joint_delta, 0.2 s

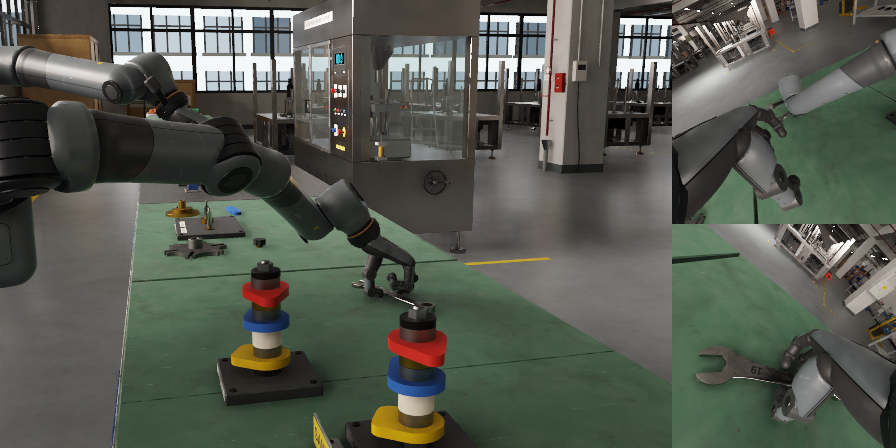R joints 89 13 -121 39 87 -48 84, 789 -90 -2, -1 0 -100, 90 -43 -1, 15, tips 17 24 107, 26 66 108, 6 44 75, -13 40 66. L joints 103 90 -89 135 91 -47 56, 503 101 241, -12 -23 -96, -94 35 3, 39, tips 17 -8 116, 27 -84 117, 6 -43 75, -13 -40 66. Torso joints 628. Base. Camera -126 -1085 415, 60 77 -20, 79 -62 0

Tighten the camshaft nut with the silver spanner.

R491490503479503499489499t500501499i500501501m500499500r500500501 L499498500497501500499499t500500499i501500500m500500499r500500500 B500500500
